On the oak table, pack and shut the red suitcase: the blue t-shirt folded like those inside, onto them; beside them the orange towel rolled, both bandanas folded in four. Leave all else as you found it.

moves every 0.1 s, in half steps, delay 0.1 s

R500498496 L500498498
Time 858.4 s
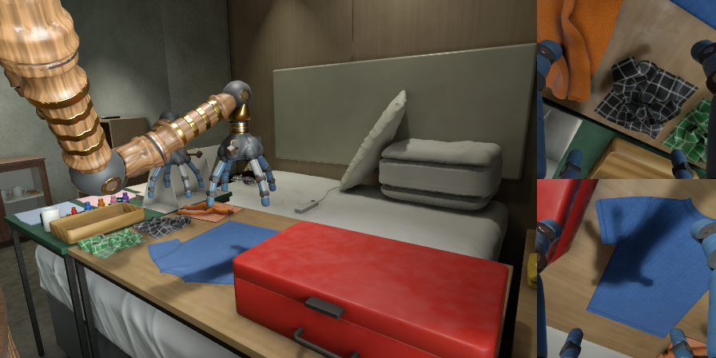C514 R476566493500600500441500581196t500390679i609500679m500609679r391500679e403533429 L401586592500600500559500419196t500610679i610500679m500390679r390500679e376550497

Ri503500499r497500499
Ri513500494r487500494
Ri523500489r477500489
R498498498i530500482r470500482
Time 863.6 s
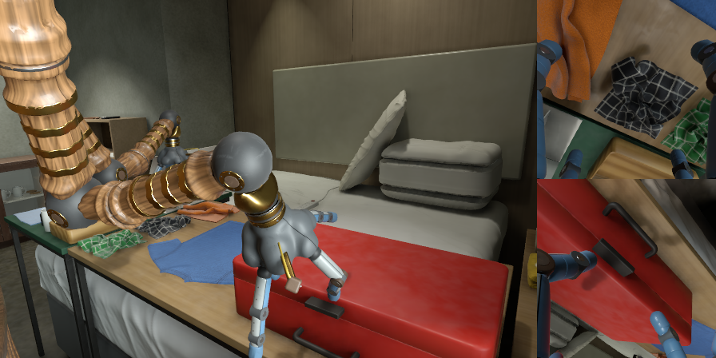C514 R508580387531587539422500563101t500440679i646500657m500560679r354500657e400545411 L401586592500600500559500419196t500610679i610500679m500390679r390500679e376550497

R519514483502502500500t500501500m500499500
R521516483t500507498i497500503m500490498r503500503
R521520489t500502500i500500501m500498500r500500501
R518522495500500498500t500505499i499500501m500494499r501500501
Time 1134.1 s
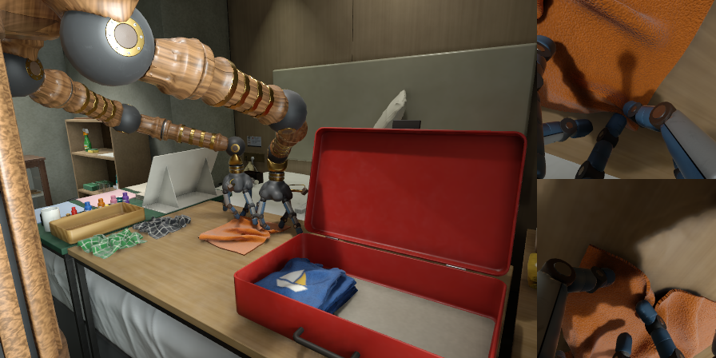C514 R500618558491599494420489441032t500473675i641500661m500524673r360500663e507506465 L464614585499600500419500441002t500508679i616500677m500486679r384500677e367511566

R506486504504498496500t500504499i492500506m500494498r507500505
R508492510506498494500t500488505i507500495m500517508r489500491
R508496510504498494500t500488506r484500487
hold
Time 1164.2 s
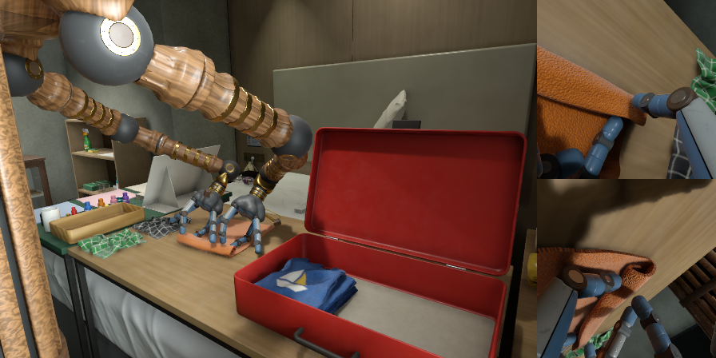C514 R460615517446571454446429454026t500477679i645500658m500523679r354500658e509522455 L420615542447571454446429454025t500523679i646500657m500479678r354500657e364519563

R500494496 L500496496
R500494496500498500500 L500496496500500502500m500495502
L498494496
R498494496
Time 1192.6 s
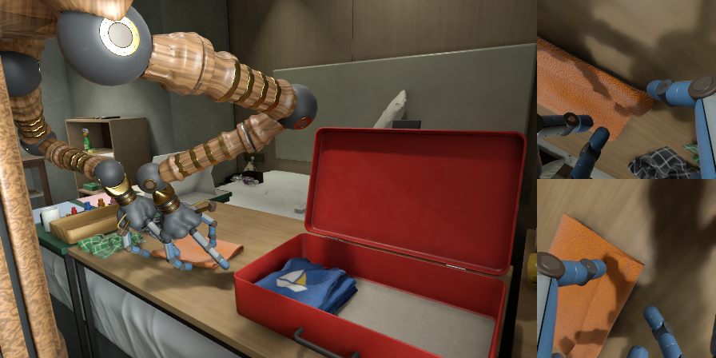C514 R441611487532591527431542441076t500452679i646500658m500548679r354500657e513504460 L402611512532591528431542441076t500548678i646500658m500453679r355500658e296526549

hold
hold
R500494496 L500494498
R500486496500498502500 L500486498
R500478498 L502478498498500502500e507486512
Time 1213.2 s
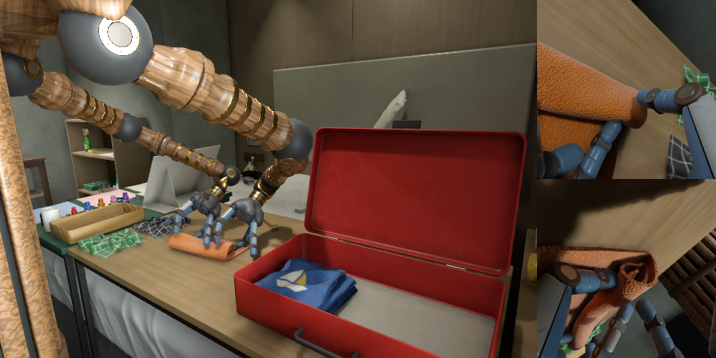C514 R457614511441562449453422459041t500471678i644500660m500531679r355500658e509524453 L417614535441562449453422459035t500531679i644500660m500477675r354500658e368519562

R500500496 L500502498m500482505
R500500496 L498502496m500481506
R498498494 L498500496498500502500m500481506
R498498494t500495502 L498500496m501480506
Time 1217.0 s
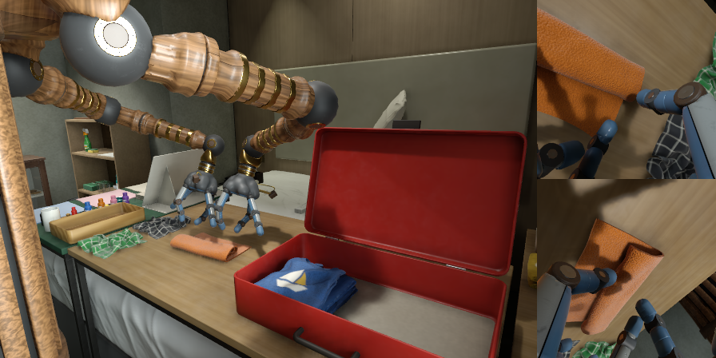C514 R462601519470591473431459440043t500469679i646500657m500531679r354500658e524501448 L423601544469591473431459441043t500531679i646500658m500469679r354500658e347501571

R498482494513500487500 L498480494513498487500
R496482494511500488500 L498482494511500488500
R498484494508500490500 L498484494508500490500
R498488496506500492500 L498488496506500492500
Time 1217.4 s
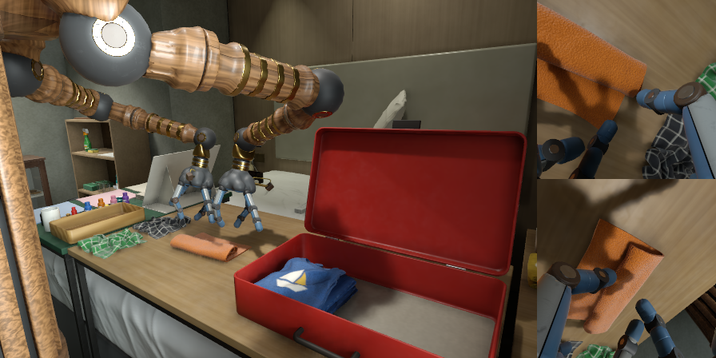C514 R462598519478596480428471437043t500469679i646500657m500531679r354500658e526495447 L423598544477595481428470437043t500531679i646500658m500469679r354500658e341498571

R500492496506500494500 L498492496504500494500
R500494496
L500496498
hold
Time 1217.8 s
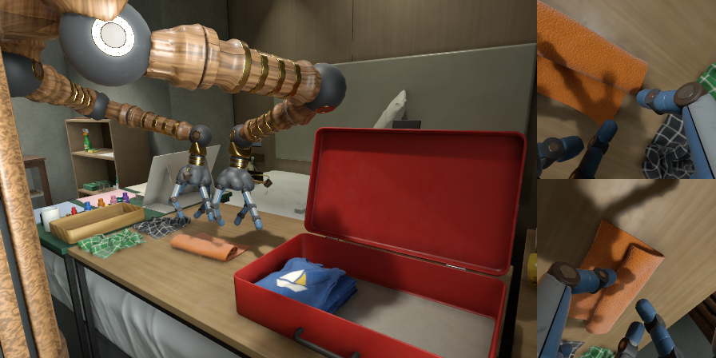C514 R462597519481597483427474436043t500469679i646500657m500531679r354500658e527494446 L423597543480596483427473437043t500531679i646500658m500469679r354500658e339498571

hold
R498500496t500498500m500502500 L498500494502500498500t500503500m500497500
R496500492502500496500t500492500m500508500 L496500490502500496500t500509500m500491500
R495502486506500492500t500487500m500513500 L495502486504500494500t500514500m500486500
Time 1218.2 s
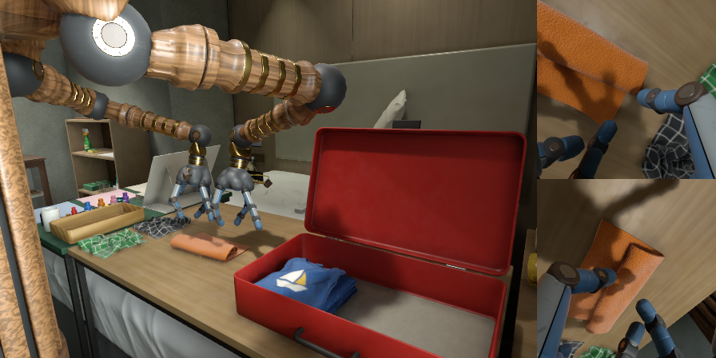C514 R461597518482597483427475436048t500466679i646500657m500533679r354500658e527494447 L422597543481597483427475437050t500535679i646500658m500466679r354500658e337498571

R493504484508500492500t500484500m500517500 L493502484508500490500t500516500m500483500
R491508482508500490500t500488500 L491506484510500490500
R491510480509500488500e500488502 L491510482509500488500e482502497
R489514479511500488500e498488506 L491514480509500488500
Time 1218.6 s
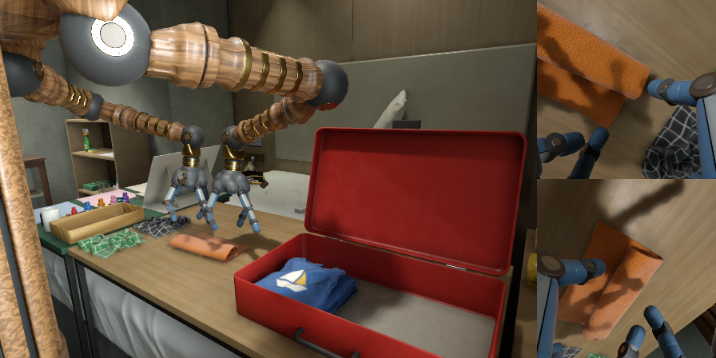C514 R460599515489599490425485435080t500450679i646500657m500550679r354500658e528491446 L421599540488599490425484435081t500551679i646500658m500450679r354500658e333498571

R491516482510500490500 L491514482511500488500
R491518482510500490500 L491516482511500488500
R491518482509500488500 L491516482509500488500
R489518481509500488500 L489520481509500488500
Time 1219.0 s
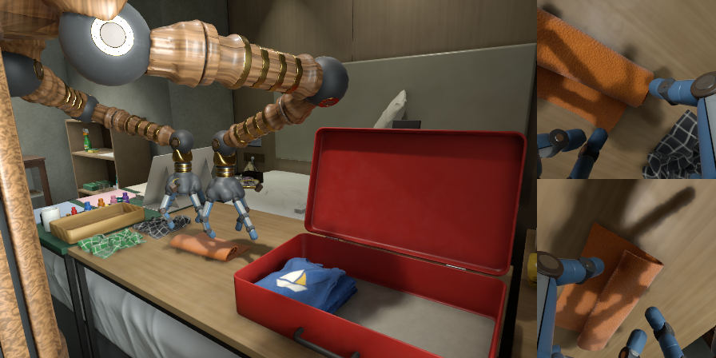C514 R458603512497600497425496434082t500449679i646500657m500550679r354500658e527490446 L419603537497600497425496435082t500551679i646500658m500449679r354500658e327501570

R491520482508500490500 L491522484508500490500
R491524484508500492500 L493522486508500490500
R493524488508500492500e492508510 L493522486508500490500
R494524492506500492500 L495524488506500492500
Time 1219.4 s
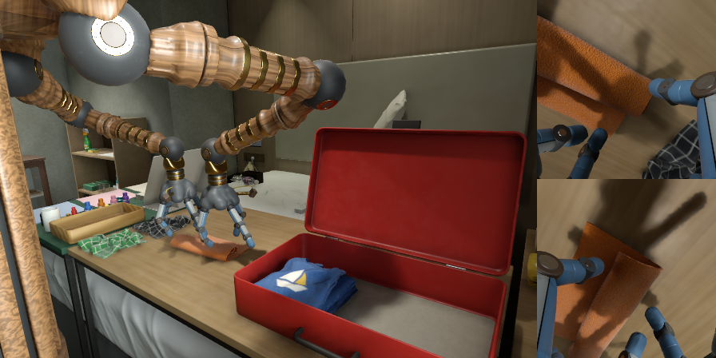C514 R456608509504600503425505435082t500449679i646500657m500550679r354500658e526492448 L418608534504600503425505434082t500551679i646500658m500449679r354500658e323505567

R498524494504500494500 L498526494504500494500
R498526494 L498526496e502514496
R500526498 L500526496
R502524498 L500524496
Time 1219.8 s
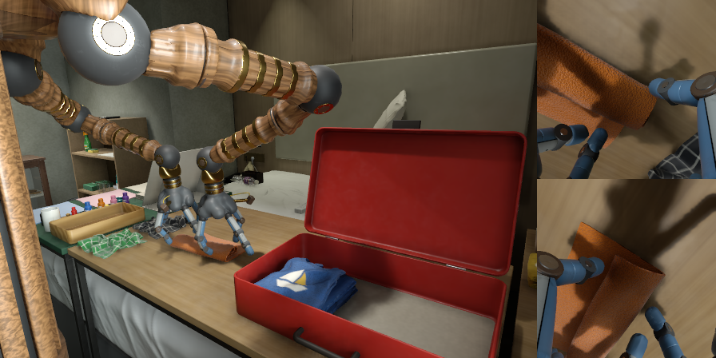C514 R456614509506600505425508435082t500449679i646500657m500550679r354500658e525496449 L417614533507600505425508435082t500551679i646500658m500449679r354500658e322509566

R502520496 L500520498
R500514496 L498514498
R498510498 L498508498
L500504498502500500500
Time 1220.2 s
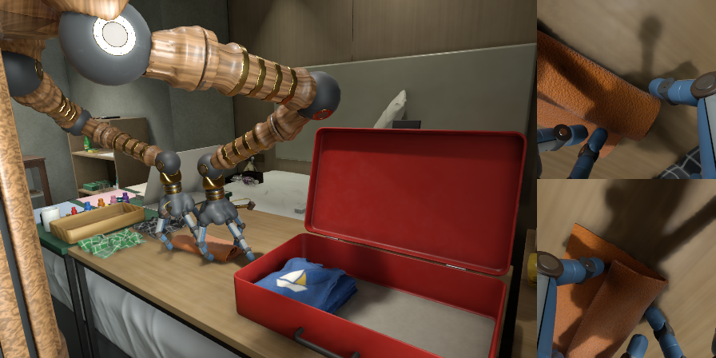C514 R456618509506600505425508435082t500449679i646500657m500550679r354500658e524498449 L417618533507600505425508435082t500551679i646500658m500449679r354500658e322511565

R500500498
hold
hold
R500498498502500500500t500507500m500494500 Lt500495500m500506500
R500498498502500498500t500512500m500489500 L500498498502500498500t500490500m500511500
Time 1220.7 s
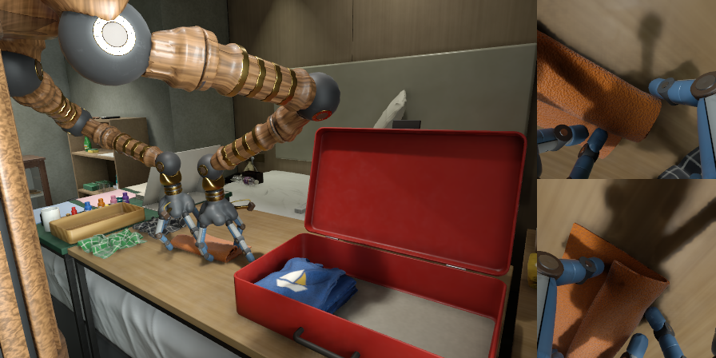C514 R456618509506600505425508435081t500449679i646500657m500550679r354500658e524498449 L417618533507600506425509435082t500551678i646500658m500449679r354500658e322511565

R500498496502500498500t500513500m500488500 Lt500489500m500512500
R500498496504500496500t500513500m500487500 L498496496502500496500t500489500m500512500
R500498496504500496500t500513500m500487500 Lt500489500m500512500
R498498496504500496500t500513499m500487499 L500496496504502496500t500489500m500513500
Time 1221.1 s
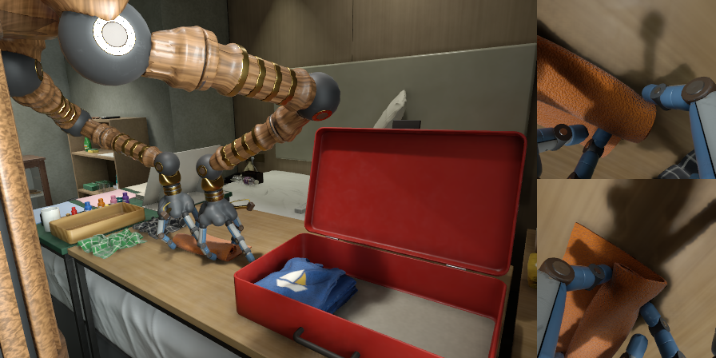C514 R456618509508599507425511435051t500466680i646500657m500536679r354500658e524498449 L417618533509599507425511435054t500537679i646500658m500463679r354500658e321512565

R500498496504500496500t500514499m500486499 L500498498504502496500t500489500m500513499
R500498496504500496500t500512499m500487499 L500498498504500496500t500488500m500513499
R500498496504500496500t500505500m500488500 L500498498504500496500t500488500m500512500
R498500496504500496500t500505499m500493499 L500498496504500496500t500498499m500503499
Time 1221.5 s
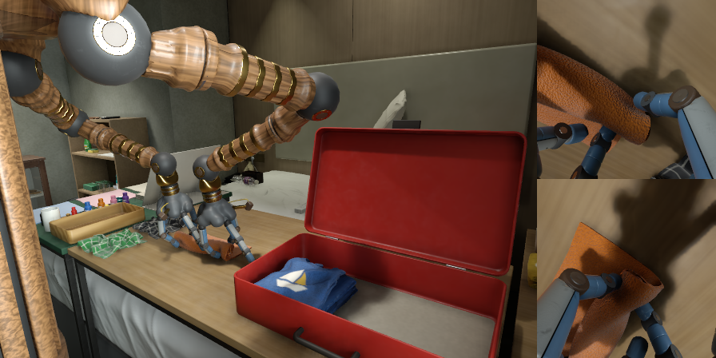C514 R456618509511599510425515435022t500481679i646500657m500523680r354500658e524498449 L417618533511599510425515436024t500522679i646500658m500478679r354500658e319512564

R498500496504500496500t500503499m500496498 L498498496504500496500t500495497i497500503m500509496r502500502
R500500496502500496500t500507497i497500502m500491495r501500501 L498498498504500496500t500491496i493500506m500514493r507500506
R500500498502500496500t500510495i493500506m500487493r505500504 L500500498504500496500t500490496i493500506m500514493r510500508
R500500498504500494500t500511494i492500506m500485492r509500507 L500500498504500496500i492500506r509500507
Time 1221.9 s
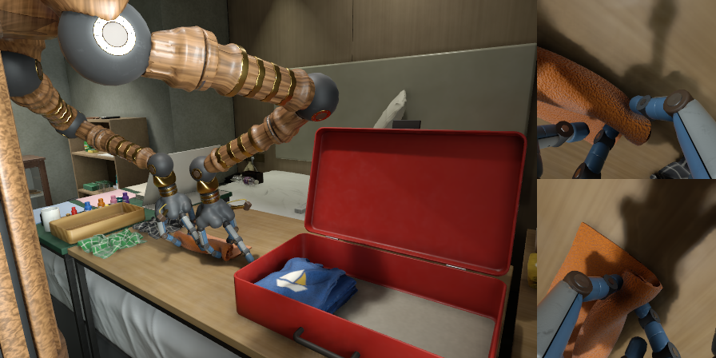C514 R456618508514598512426518436018t500482679i644500659m500520680r355500658e523499450 L417618533514598512425519436014t500517678i642500662m500484678r358500661e318513564

R500500496504500494500t500510495i492500506r508500506 L498498498504500496500i492500506r508500506
R500500496504500496500i492500506r508500506 L498498498504500494500i492500506m500511495r508500505
R500500496504500496500i492500505r508500506 Li492500505r508500505
R500498496504500496500i492500505r508500505 L500498496502500496500i492500505r508500505
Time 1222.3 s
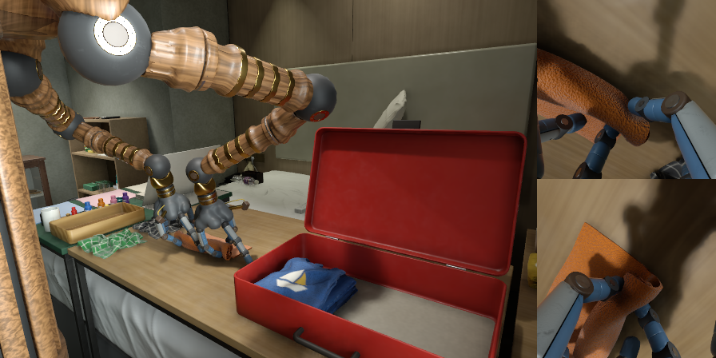C514 R456618508517597515426523436015t500484679i634500666m501518679r365500666e522499451 L417618533518597515426523437013t500516678i632500669m500484678r370500670e315514563

R500500496504500496500i492500505r508500505 L500498496504500496500i493500504r508500505
R500500498504500494500i492500504r508500505 L498500496504500496500i493500504r507500504
Ri492500504r508500505 L498500496504500496500
R500500498504500496500i493500504r507500504 L500498498504500496500i495500502e496500500
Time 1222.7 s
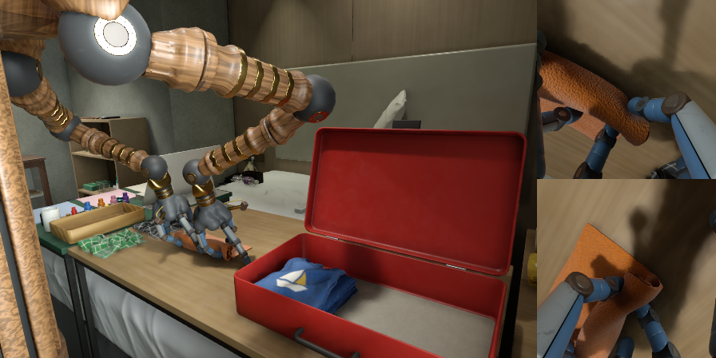C514 R456618508520596518427527437015t500484679i624500672m501518679r375500673e521500452 L417618533520596517427527437013t500516678i623500674m500484678r379500675e314516562

R500500496504500496500 L500498498504500496500r502500501e498500500
R500500496502500496500i496500503 L500498498504500496500i497500501r502500501
R500498498502500496500i496500502r502500501 Li496500502
Lr502500500
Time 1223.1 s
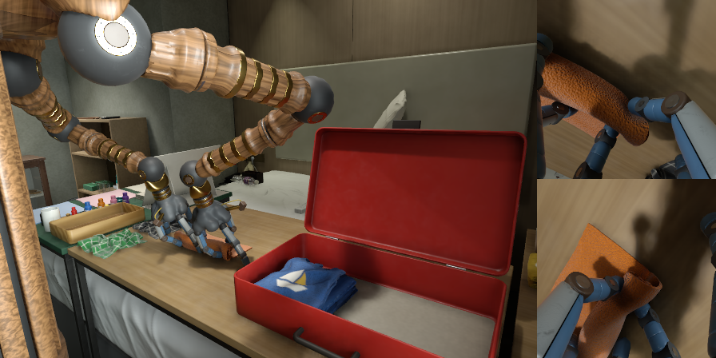C514 R456618508523595520428530437015t500484679i618500676m501518678r380500676e521500452 L417618533523595520428530438013t500516678i618500676m500484679r381500676e313516561

hold
L500500496i499500500r502500501
Rr501500500 Lr502500501
hold
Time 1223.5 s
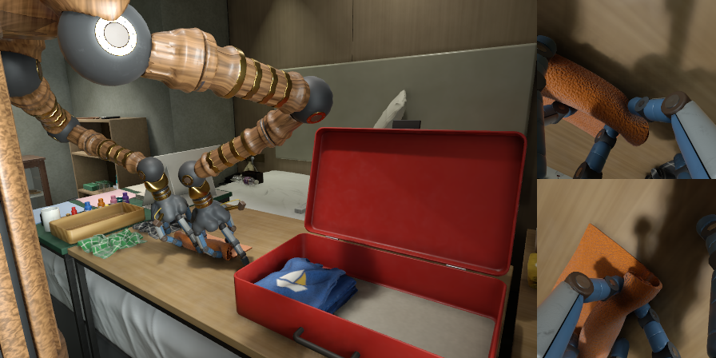C514 R456618508523595520428531438015t500484679i615500677m501518678r381500676e521500453 L417618533523595520428530438013t500516677i615500677m500484679r383500676e313516561

Rr501500500
R500498498500500502500r502500501e500494502 L500496498498500500500
R500496498498500504500 L500494498496500504500
R502494498494500508500 L500492500494500508500
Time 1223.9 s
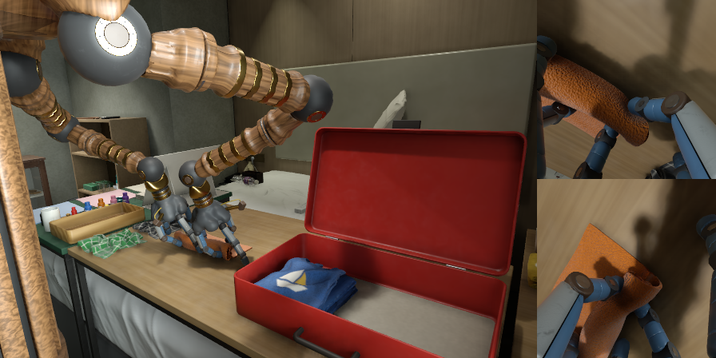C514 R456617508522596520428529437015t500484679i615500677m501518678r383500677e521499453 L417617533522596518427529437013t500516678i615500677m500484679r384500677e313516562

R502492496489500512500r501500500 L500490498491500512500
R502488498489500514500 L500488498489500514500
R502488498487500515500 L500488500487500515500
R502490498487500515500 L502490500487500515500
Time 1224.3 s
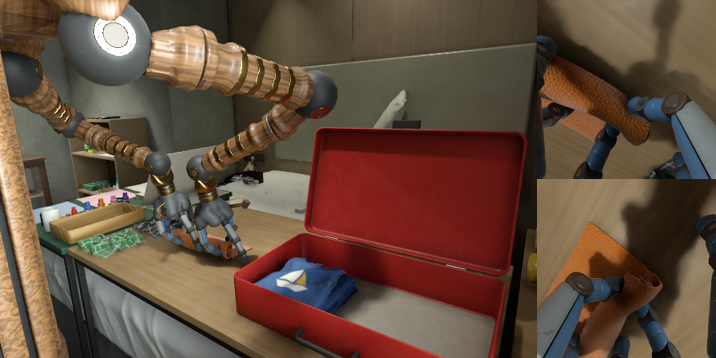C514 R456616508512599511426517435015t500484679i615500677m501519679r385500677e524497450 L417615533513599511425516436013t500517678i615500677m501485678r384500677e318511565

R502492500487500515500 L502492498487500515500
R502492500487502515500 L500492500487498515500
R502492498487500515500 L502492500487500515500e538482512
R502494498487500515500 L502494500487500515500e540482512
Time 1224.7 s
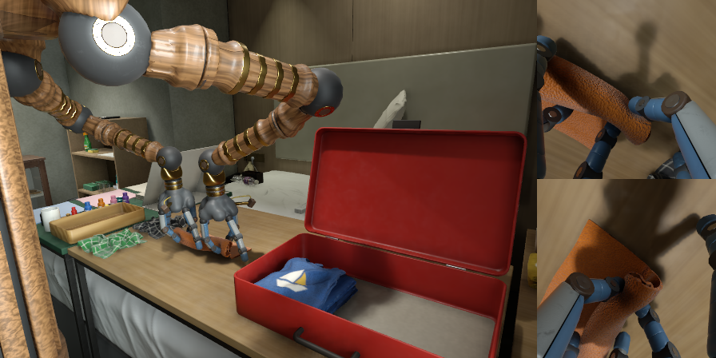C514 R456614508501600502424502435014t500485678i615500677m501519679r384500677e526496447 L417614533501600501425502434012t500518678i615500677m501486678r384500677e325508567

R502494500485500515500 L502494500487500515500
R502494500485500517500 L502494500487500515500
R504496500487500515500 L502494500487500515500
R504496498487500515500 L504496500487500517500
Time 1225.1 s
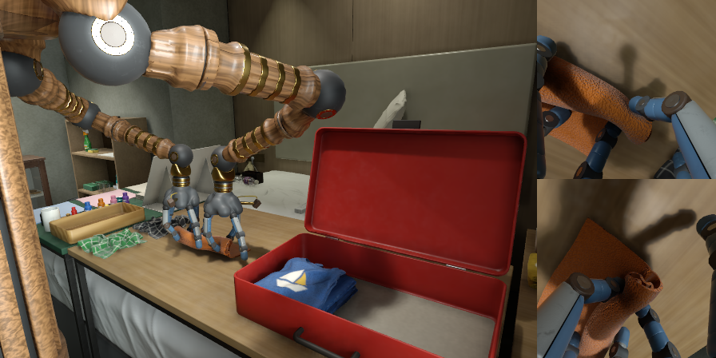C514 R456613508490599491425486435014t500486678i615500677m500519679r384500677e527498445 L417613533490599491425487435012t500518679i615500677m501487677r384500677e331506569

R502496498487500515500 L502496500487500517500
R502498498487500515500e496516500 L502496500487500515500
R502496500487500515500 L502496500487500515500
R502496500487500515500 L502498500487500515500
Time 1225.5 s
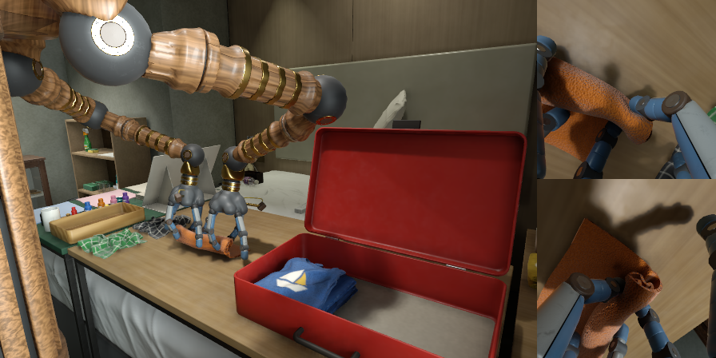C514 R456613508478596481428471437014t500486678i615500677m500519679r384500677e526501444 L417612533478596481428471437012t500518679i615500677m501487677r384500677e338506569

R502498500487500515500 L502500500487500515500
R502500500487500515500 L502500500487500515500
R502500500487500515500 L502498498487500515500
R502500498487500515500 L502498500487500515500
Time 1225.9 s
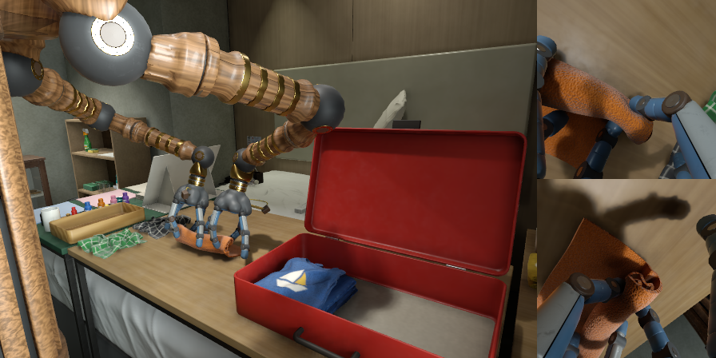C514 R456613508467590472432457441014t500487677i615500677m500520680r384500677e525507444 L417612533468590472432457441011t500519679i615500677m501488676r384500677e345508569

R502498500487500515500 L502500500487500515500
R502500500485500515500e481524513 L500500500487500517500m499507496e546508494
R504500500485500515500 L502500500487500517500
R504500500487500515500 L502502502487500515500
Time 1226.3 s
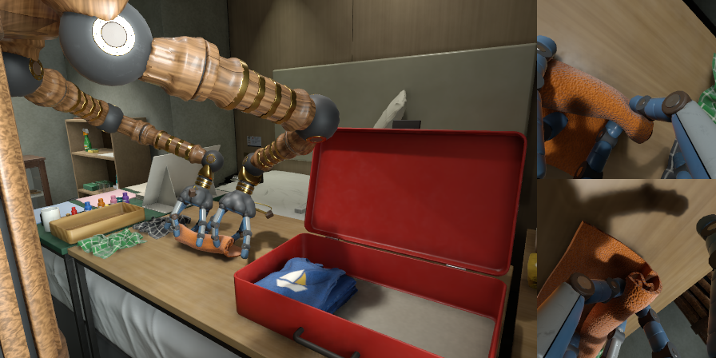C514 R456612509457582463438443446013t500487677i615500677m500520680r384500677e522512446 L417612534457582463438443446011t500519679i615500677m501488676r384500677e353510568

R502502500487500515500 L502502500487502515500
R502502500487500513500 L502500502487502515500
R502502500487500513500 L502500502489500516500
R504500502487500515500 L502500500489500516500
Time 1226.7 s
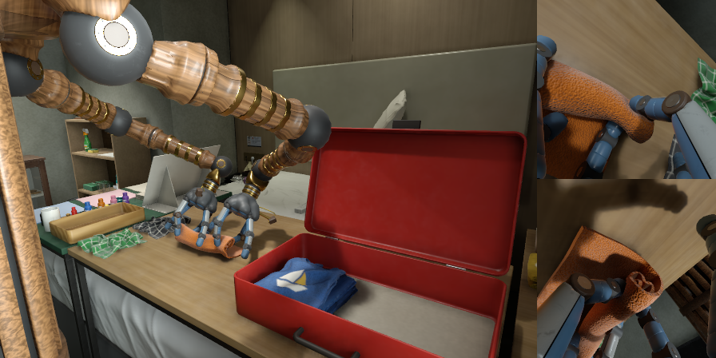C514 R456613509448573456445432452013t500487677i615500677m500520680r384500677e517517448 L418612534449573455445432452011t500519679i615500677m501489675r384500677e360514566

R502502500487500515500e467522527 L502502500487500515500
R504502500487500515500 L502502502487500515500
R502502500487500515500 L502502502487500515500
R504502500487500513500 L502504500489502516500
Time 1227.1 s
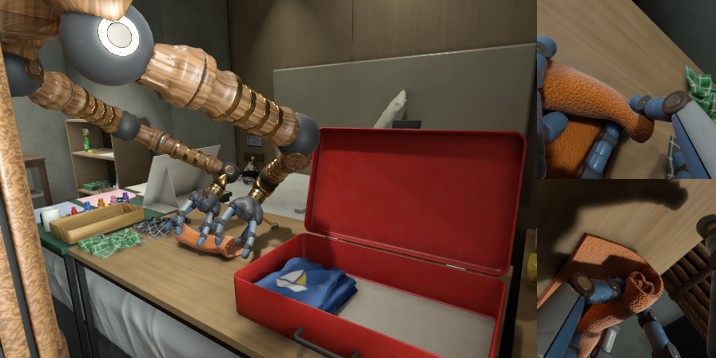C514 R457613510440562449454421459013t500488677i615500677m500520680r384500677e511522452 L418612535441562448453421460010t500519679i616500677m501489675r384500677e368518562

R502502500489500512500 L502502500491502514500e547516480
R502502500492500508500 L500500500494500510500e541502488
R502498498494500506500 L498500500496500506500
hold
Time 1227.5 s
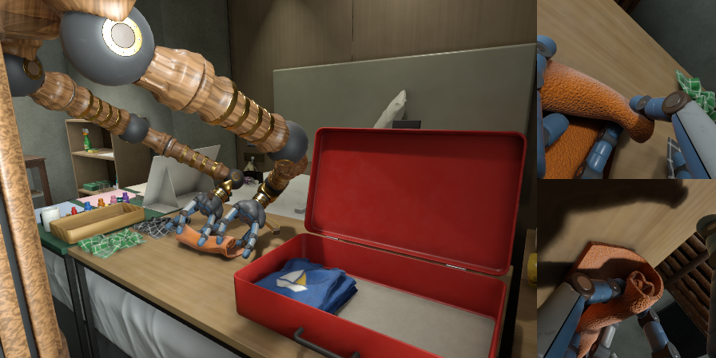C514 R457613510436554445459416465013t500488677i615500677m500520680r384500677e505526456 L418613535437554444459416465010t500519679i616500677m501489675r384500677e375519560

hold
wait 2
Rt500503498i503500499m500487493r497500499 Lt500493496i503500499m499504498r497500499
Rt500495500i514500493m500496496r486500493 Lt500500498i513500493m499495501r485500492
Rt500486501i521500488m500506498r483500491 Lt500508499i523500487m499485503r479500488
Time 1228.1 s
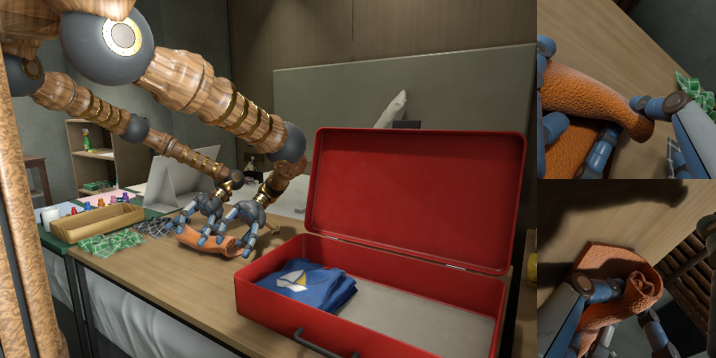C514 R457613510436554445459416465014t500487677i618500676m500520680r382500676e505526456 L418613535437554444459416465011t500519679i618501676m501489675r382500676e375519560

Rt500485501m501510499r480500487 Lt500510500i521499487m499483503r480500487
Rt500488501i516500489m501511500r484500489 Lt500510501i517499487m499485503r484500488
Rt500492501i512500491m500506501r487500490 Lt500504501i507500494m499487503r489500491
Li508500493m499487503
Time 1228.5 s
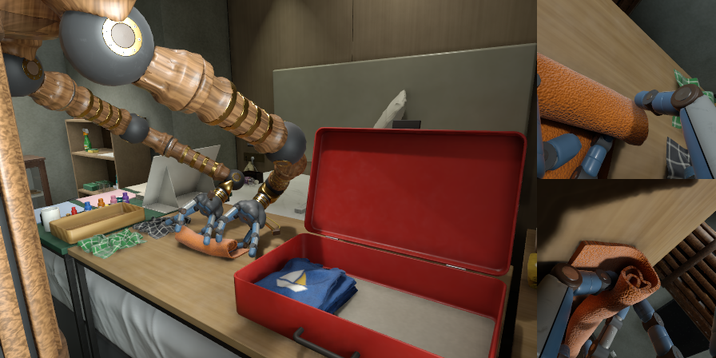C514 R457613510436554445459416465038t500472678i641500662m500529678r359500662e505526456 L418613535437554445459416465034t500530679i640500663m500476677r358500661e375519560

Rt500495502m500500501 L502502498500500502500i505500496m499487503
Rm500499500 L502500498i503500497m499487504
R500500498i502500498 Lm500486505
R498498496 L498500498m500485505
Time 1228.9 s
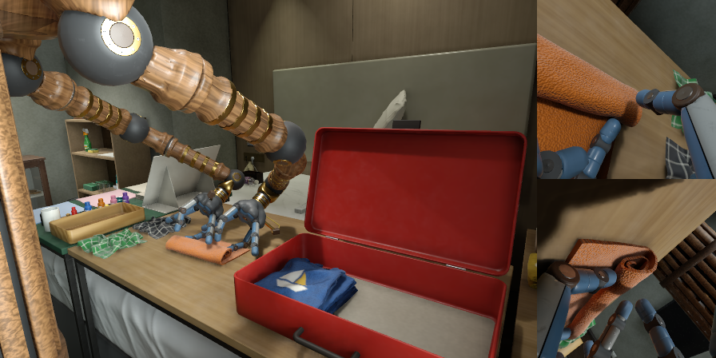C514 R457613510436554445459416465042t500469679i644500659m500530679r354500658e505525456 L418612535436554445460416465037t500530679i645500658m499474677r354500657e375519560

R498496496t500498501 L498498496
R498496496 Lm500485504
R498496496 L500498496m500486504
R498494496t500501500 L500496496
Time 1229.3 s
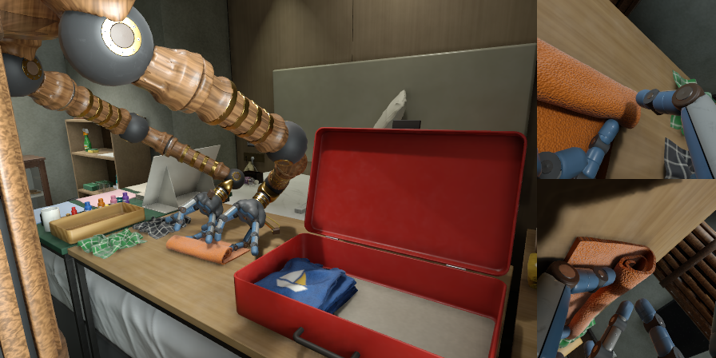C514 R457612510436554445459416465043t500467680i644500659m500530679r354500658e506525456 L418612535436554445460416465039t500530679i646500658m499471678r354500657e375519560

R498494496 Lm501487504
R498494496500498500500t500502499 L498498496
R498494496t500502499 L498496496500502502500m501490503e516498497
R498494496 Le516498495
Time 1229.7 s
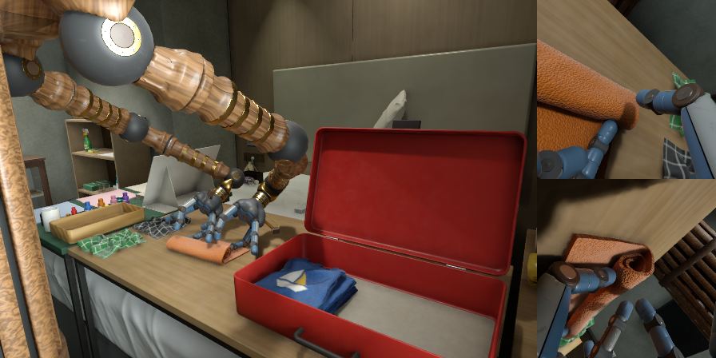C514 R457611510436554445459416465042t500469679i644500659m500530679r354500658e506525455 L418611535436554445460416465044t500530679i646500658m500467680r354500657e375518561

R500494496 L500498496m501494502
Rt500501500 L500498496
R498496496 Lm501497501
L500498496m501498500
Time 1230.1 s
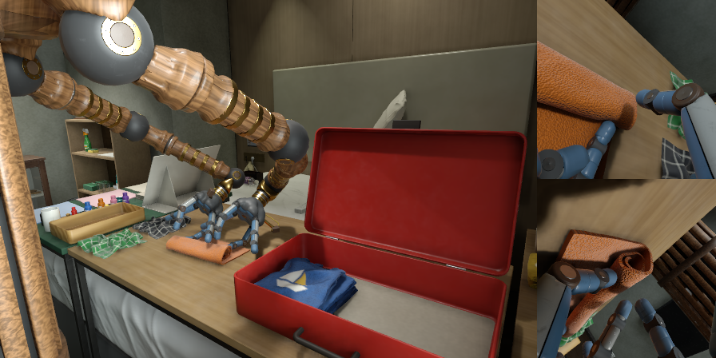C514 R457611509436554445459416465041t500470679i644500659m500530679r354500658e507525455 L418610535435553445460415465046t500530679i646500658m500464681r354500657e375518561

Lm501499500
Lm501500500
Lm500502500
Lm500502499
R502498500 L500498498m500503499
R504498502 L502498502500500498500m500503499
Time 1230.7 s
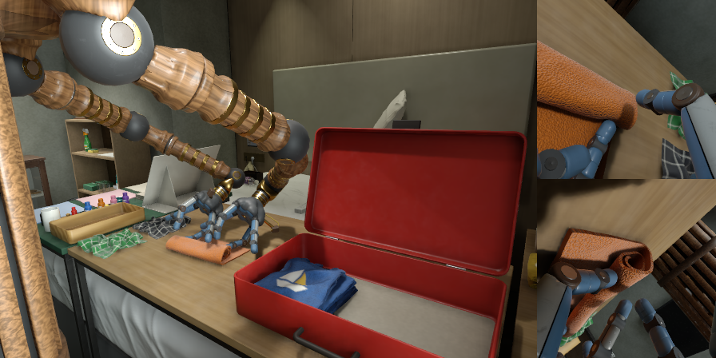C514 R457610509436554445459416465040t500470679i644500659m500530679r354500658e507524455 L418610534435553445460415465044t500530679i646500658m500467680r354500657e375518561

R506496508502500498500 L506496508502500496500
R509494514504500496500 L509494514504500496500m500502499
R511492519504500494500 L513494519504500494500
R513492521506500492500e491482522 L515492521506498490500
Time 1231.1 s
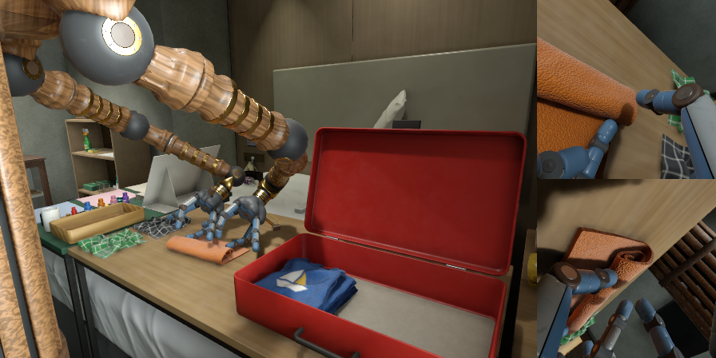C514 R458610512437556445458417464040t500470679i644500659m500530679r354500658e505523457 L420610537437556446458417464041t500530679i646500658m500469679r354500657e375516561

R515492521508500490500e497478516 L513490521509498488500
R515490519511500488500e504478510 L513488521511500488500
R513488519513500487500 L513490519511500486500
R511488517513500487500 L511490517511500486500
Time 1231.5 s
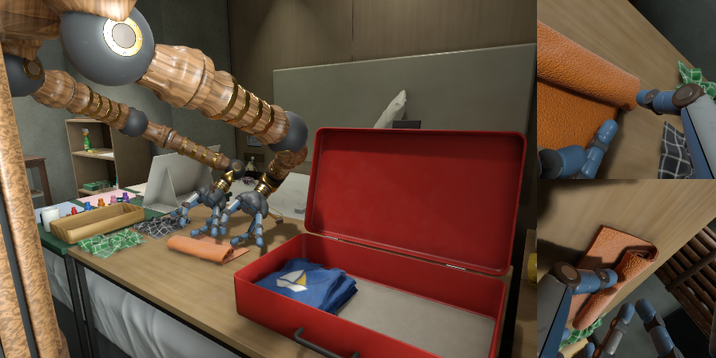C514 R462608518442564449452423458040t500470679i644500659m500530679r354500658e508517458 L423608542442564450451423458041t500530679i646500658m500470679r354500657e372512564

R509488514511502486500 L509490514513500487500e491476512
R508490510511502488500 L508488510513500487500
R506490506513500489500 L506488508511500486500
R504488504513500487500 L504488506511500486500
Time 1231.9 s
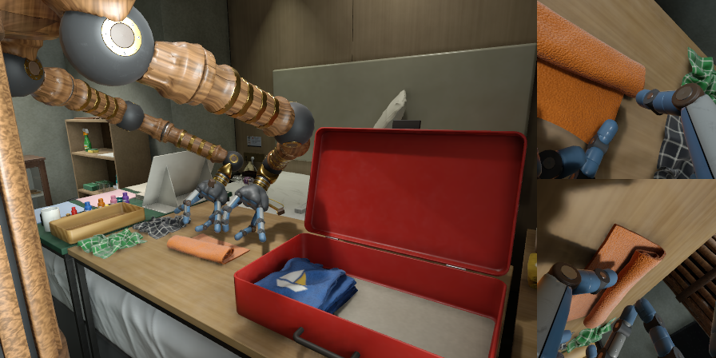C514 R464607521448573455445432452040t500470679i644500659m500530679r354500658e512513457 L425607546449574456444433452041t500530679i646500658m500470679r354500657e367507567

R502488502513500487500 L502488500511500488500
R500486498513500487500e518474495 L498486498511500488500
R500484496511500486500e518470493 L498484496511500486500
R500484496511500486500e516474493 L498484496513498487500
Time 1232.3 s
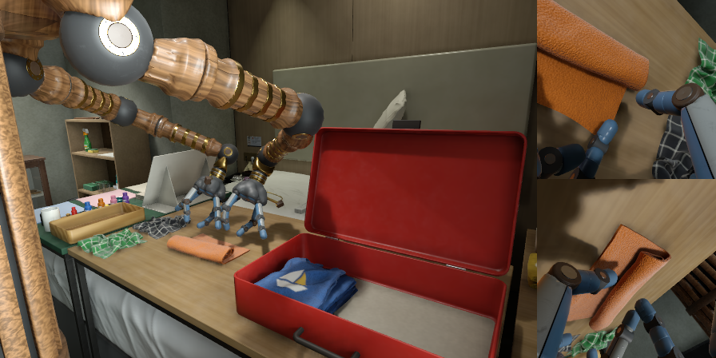C514 R465605522457582462438442447040t500470679i644500659m500530679r354500658e517506454 L426605547456582462438442447041t500530679i646500658m500470679r354500657e360502569

R498484496511500488500e514476493 L498484496511500486500
R498484496513500489500e517474489 L498484498511500486500
R498484496513500489500 L498484496511500486500
R498482494511500486500 L498482494511500486500
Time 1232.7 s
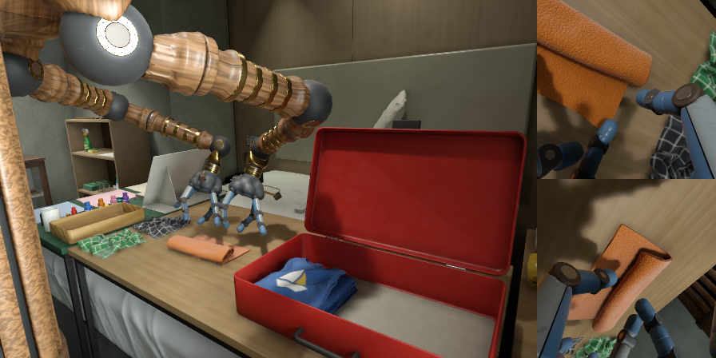C514 R464602522465589470433454442040t500470679i644500659m500530679r354500658e522500451 L426602547465589470433454442041t500530679i646500658m500470679r354500657e353498571

R498480494511500486500 L498480496511500486500e478480505
R498480496511500488500 L498480496511500486500e478478505
R498480496511500488500 L498480496511500488500
R498482494511500488500 L498482494509498488500
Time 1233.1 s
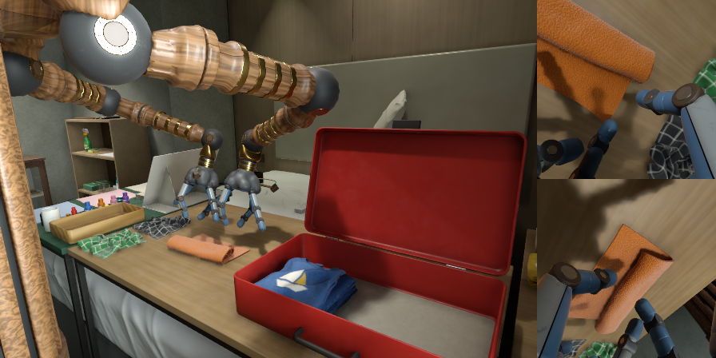C514 R464598522474594477429465439040t500470679i644500659m500530679r354500658e524493450 L426598547474594478429466439041t500530679i646500658m500470679r354500657e346493572

R498484494508500492500 L498484494506500490500
R498490494506500494500 L498488496506500494500
R498494498 L500492498504500496500
R500496498
